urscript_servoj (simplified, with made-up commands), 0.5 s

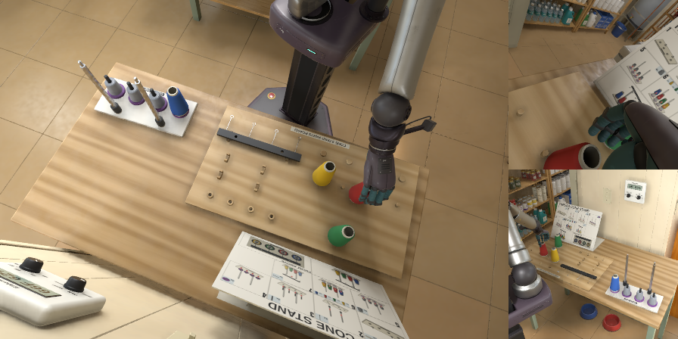R joints -82 43 -34 101 72 13 -50, 371 468 117, 0 0 -100, 69 72 0, 58, tips 15 10 125, 21 83 126, 4 83 126, -12 84 122, -27 85 109. Torso joints 755. Base. Camera 764 361 871, -27 -20 -94, -65 76 2
servoj([-1.4339, 0.7436, -0.5864, 1.7627, 1.2487, 0.2190, -0.8695])
rq_move(101)
set_thumb([0.015, 0.010, 0.125])
set_index([0.021, 0.083, 0.126])
set_middle([0.004, 0.083, 0.126])
set_ring([-0.012, 0.084, 0.122])
set_little([-0.027, 0.085, 0.109])
set_torso([0.755])
set_base([0.000, 0.000, 0.0000])

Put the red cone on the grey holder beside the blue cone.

servoj([-1.3147, 0.7599, -0.4232, 1.7642, 1.3883, 0.1201, -1.0587])
rq_move(152)
set_thumb([0.015, 0.020, 0.125])
set_index([0.021, 0.075, 0.126])
set_middle([0.004, 0.072, 0.126])
set_ring([-0.012, 0.073, 0.122])
set_little([-0.027, 0.078, 0.109])
set_torso([0.754])
set_base([0.000, 0.000, 0.0003])
